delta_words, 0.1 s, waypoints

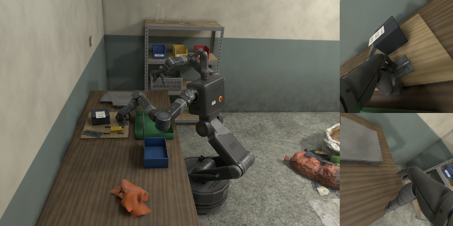R -54 825 2167, 0 100 0, -78 0 63, 96, tips 15 -12 123, 21 106 124, 4 106 125, -13 107 122, -28 104 102. L -286 960 1712, -3 100 -1, 93 4 37, 19, tips 16 -23 106, 17 -71 106, 6 -43 71, -9 -40 63, -21 -40 57. Base. Camera 967, 2 46 89, 100 -4 0

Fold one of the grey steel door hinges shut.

R right 0 tipaway 0 L down 1 tipaway 1 tipright 2 close 15t501494499i501505499m500500498r500500499l500500499 B500500500
